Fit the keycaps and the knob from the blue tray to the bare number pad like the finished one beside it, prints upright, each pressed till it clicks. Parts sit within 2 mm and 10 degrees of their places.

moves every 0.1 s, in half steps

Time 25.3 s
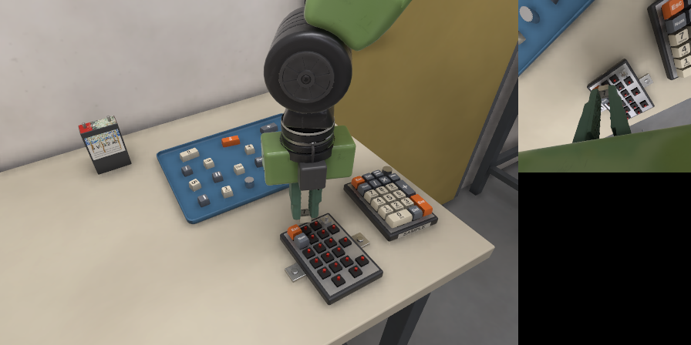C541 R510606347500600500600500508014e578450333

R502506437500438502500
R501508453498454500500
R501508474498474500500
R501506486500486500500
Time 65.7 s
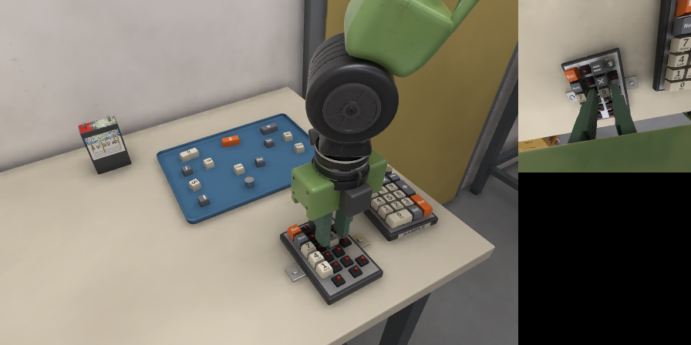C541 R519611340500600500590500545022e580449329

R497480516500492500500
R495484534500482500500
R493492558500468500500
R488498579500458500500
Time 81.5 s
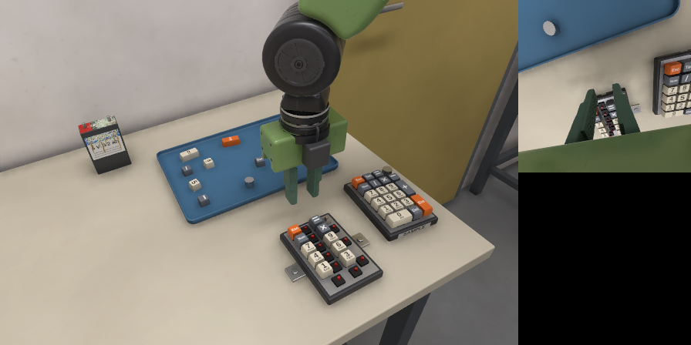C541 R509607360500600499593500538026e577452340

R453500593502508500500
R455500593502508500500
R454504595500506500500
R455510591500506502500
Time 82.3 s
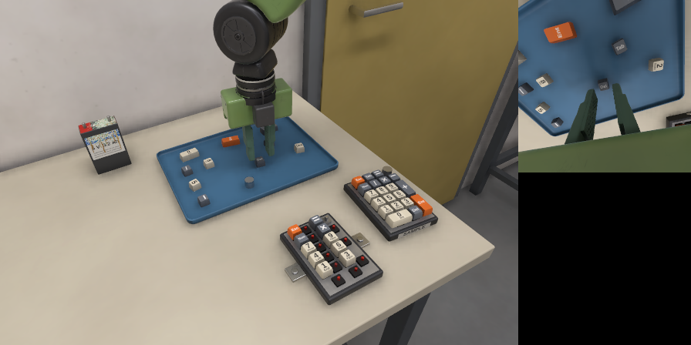C541 R494611391500600500595500530026e567464359

R496508507
R500502502500502500500
hold
hold
hold
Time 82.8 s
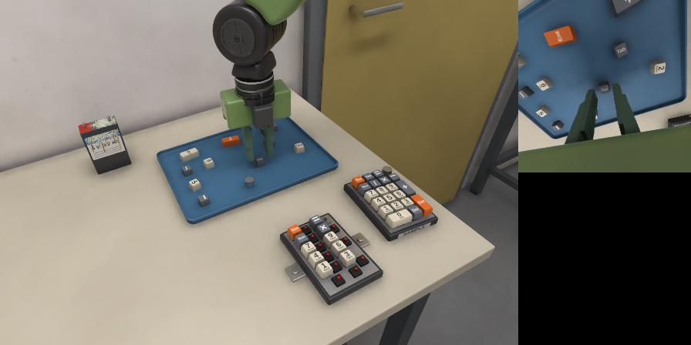C541 R494612392500600500596500530026e567465360

R500512500
R500522500
R500520502
hold
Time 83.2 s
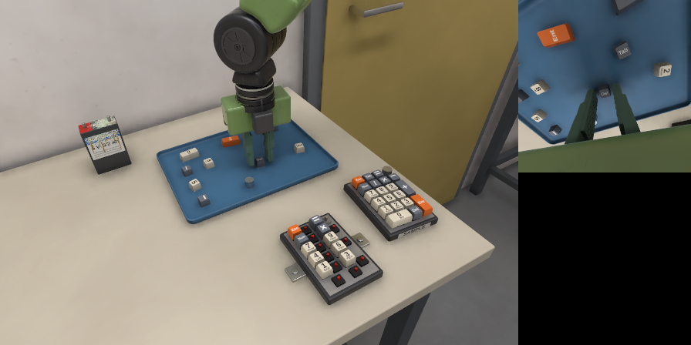C541 R494615392500600500596500530026e565466361

hold
R500500500500500500473
hold
hold
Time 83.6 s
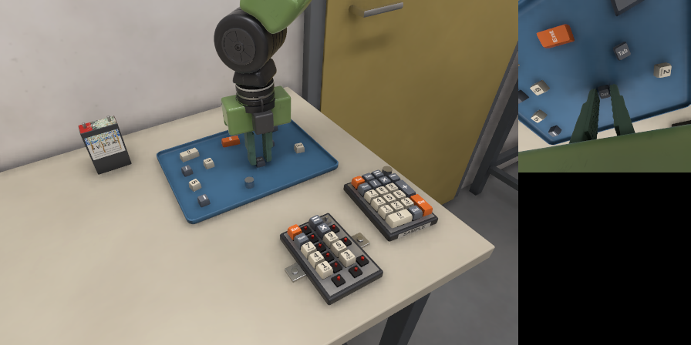C541 R494615392500600500596500530015e565466361

hold
hold
hold
hold
R500492500
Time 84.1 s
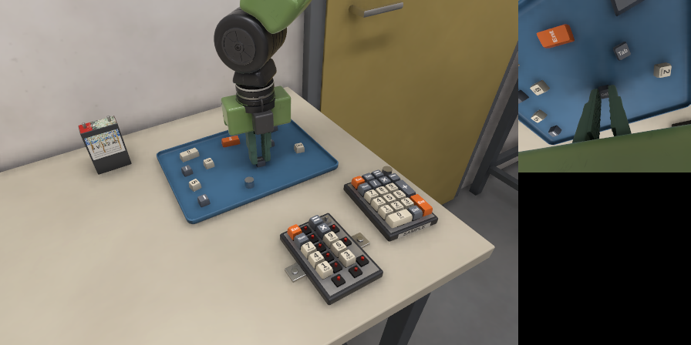C541 R494615392500600500596500530014e565466361

R501482496
R507472485
R516466471500498500500
R527464448500496500500
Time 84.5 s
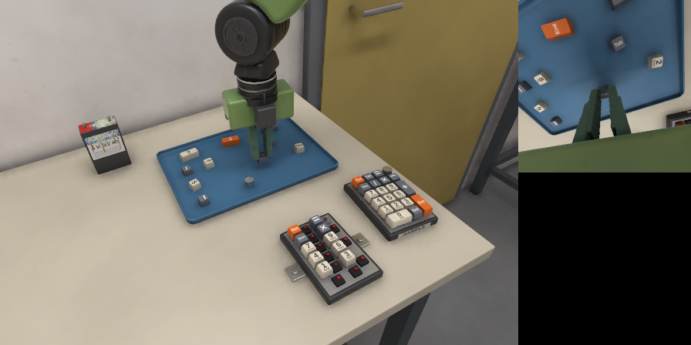C541 R495610389500600500595500530014e569463358

R535468429500494500500
R539482416500494500500
R542494414500494500500
R544500415500494500500
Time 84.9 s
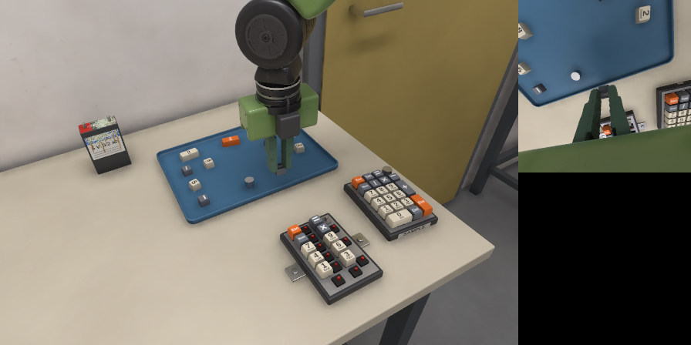C541 R503606372500600500594500534014e575455347

R544498415498494500500
R544500415498494500500
R542502414500494500500
R542500413500494498500
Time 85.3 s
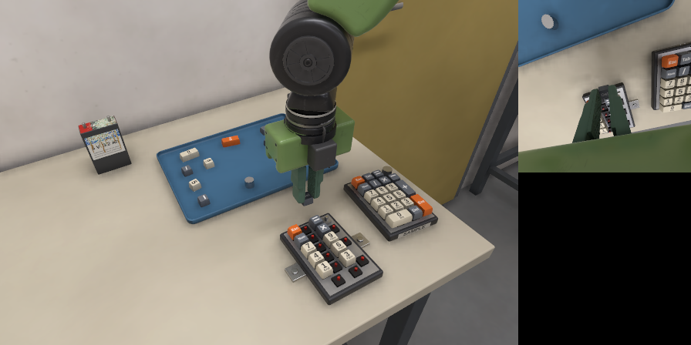C541 R512606356499600500592501538014e580449337

R542500414498494498500
R542500414498492500500
R541502416
R534506431500496500500
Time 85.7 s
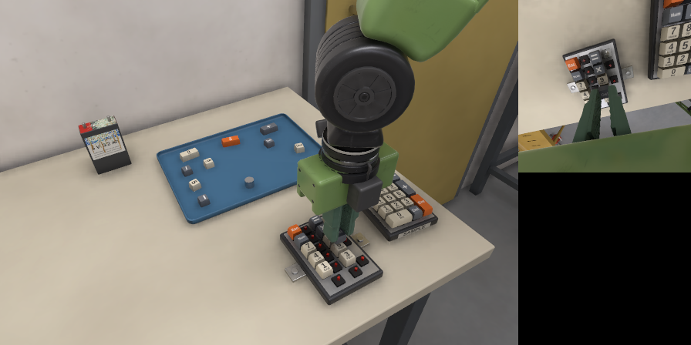C541 R522606335500600500590500543014e585446326

R524508450500496500500
R516508471
R507508485
R503504495
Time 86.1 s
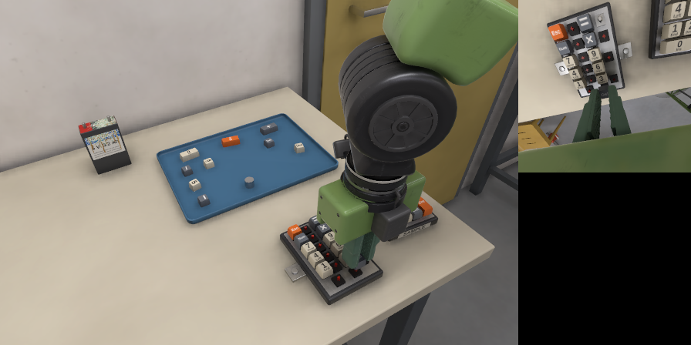C541 R526607327499600500590500544014e585445322

hold
hold
hold
hold
R500508502500498500500
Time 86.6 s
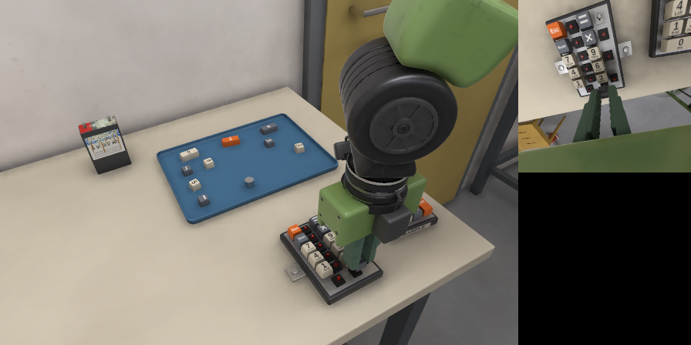C541 R526608327500600500590500544014e585445322

R500514502
R500516500
R500514500
R498514500
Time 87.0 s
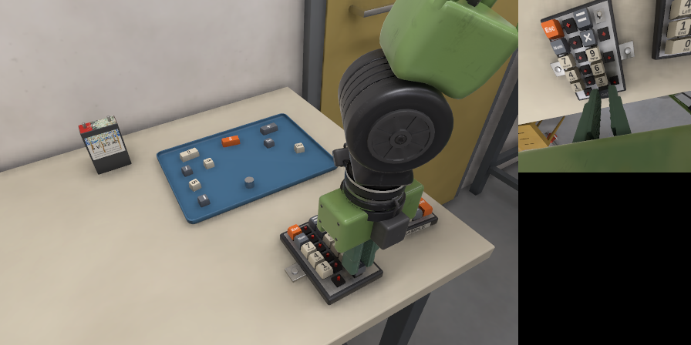C541 R526611327500600500589500545014e582447322

R500516500
R500522500
R500526500
R500526500
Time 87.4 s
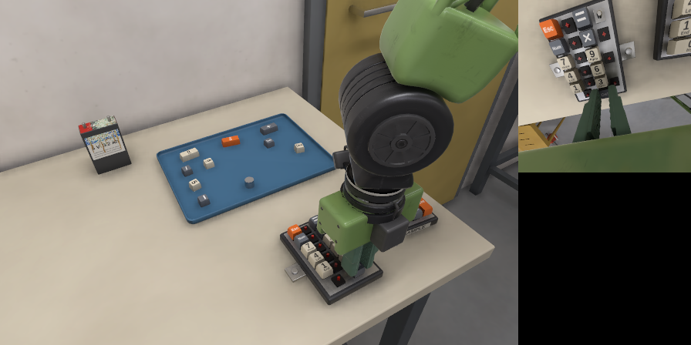C541 R526611327499600500589501545014e582447322

hold
hold
R500514500
R500502500500500498510
R500500500500500500508
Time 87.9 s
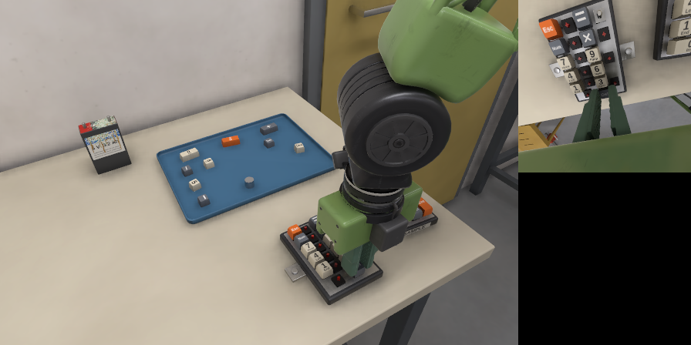C541 R526611327500600500589500545014e582447322

hold
hold
R500498500
R500490500
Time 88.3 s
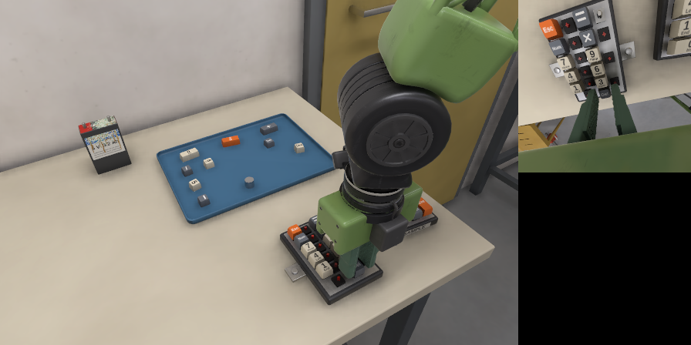C541 R526611327500600500589500545022e582447322

R498482502500500500523
R489478512
R476480526500498500500
R458488547
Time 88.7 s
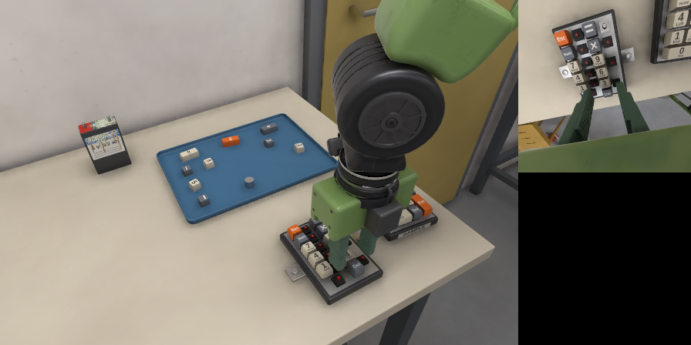C541 R523607330500600500589500546045e584446323

R443496562500498500500
R435502571
R432502574500498500500
R430500576500498500500
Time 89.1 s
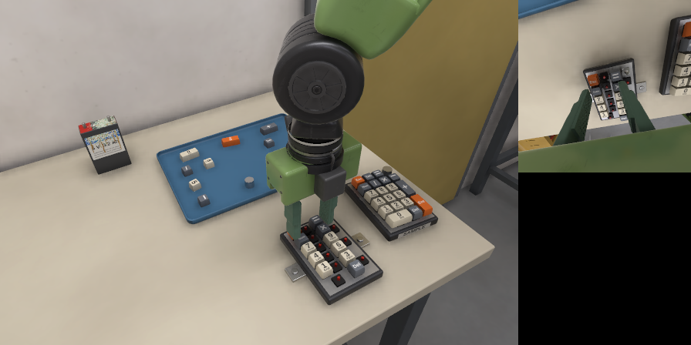C541 R510606344500600500588500547045e578450332

R430500576500498500500
R430500574
R430502574502498500500
R430502574502496502500
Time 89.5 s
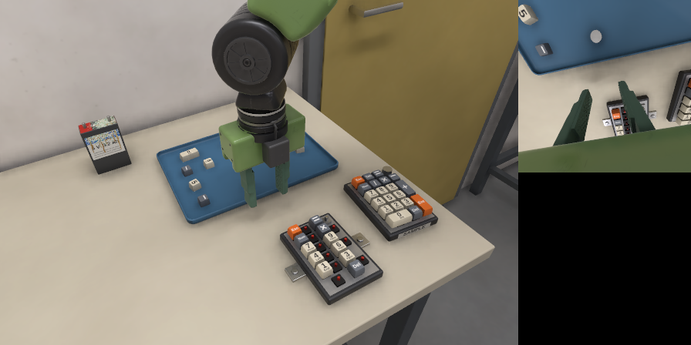C541 R497606359500600499588500548045e570457341

R432502576
R432500576500498500500
R430500574500498500500
R430502574
